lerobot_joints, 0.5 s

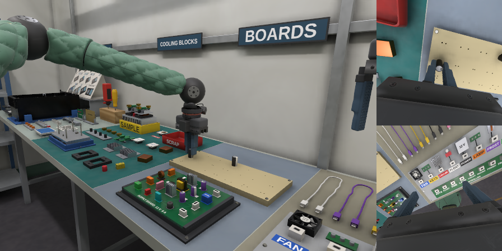R joints 106 27 -87 98 -75 98 -107, 740 8 231, 0 0 -100, 0 -100 0, 110. L joints -43 116 30 100 107 -72 40, 730 570 29, 0 0 -100, 29 -96 0, 17. Torso joints 468. Camera 332 -116 308, 48 85 -23, 87 -49 1
{"right_j1.pos": 106.0, "right_j2.pos": 27.1, "right_j3.pos": -86.7, "right_j4.pos": 98.3, "right_j5.pos": -74.6, "right_j6.pos": 98.1, "right_j7.pos": -107.3, "right_grip.pos": 100, "left_j1.pos": -42.9, "left_j2.pos": 116.1, "left_j3.pos": 30.1, "left_j4.pos": 99.8, "left_j5.pos": 106.5, "left_j6.pos": -71.6, "left_j7.pos": 39.7, "left_grip.pos": 15, "t1.pos": 467.5}

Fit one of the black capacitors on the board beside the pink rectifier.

{"right_j1.pos": 106.0, "right_j2.pos": 27.1, "right_j3.pos": -86.7, "right_j4.pos": 98.3, "right_j5.pos": -74.6, "right_j6.pos": 98.1, "right_j7.pos": -107.3, "right_grip.pos": 100, "left_j1.pos": -41.3, "left_j2.pos": 116.0, "left_j3.pos": 30.4, "left_j4.pos": 99.9, "left_j5.pos": 107.1, "left_j6.pos": -73.3, "left_j7.pos": 38.2, "left_grip.pos": 0, "t1.pos": 467.5}
